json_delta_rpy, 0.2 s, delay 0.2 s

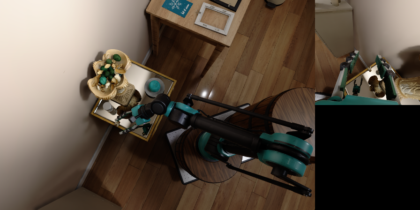R 651 -292 277, 81 3 -59, 4 -100 1, 55. Camera 523 -132 1294, -7 -19 -98, -94 33 0

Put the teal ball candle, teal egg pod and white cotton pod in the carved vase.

{"arm": {"position": {"x": 6.4, "y": -15.9, "z": -44.1}, "rotation": {"roll": 0.4, "pitch": 0.1, "yaw": 4.3}, "grip": 0.50}}
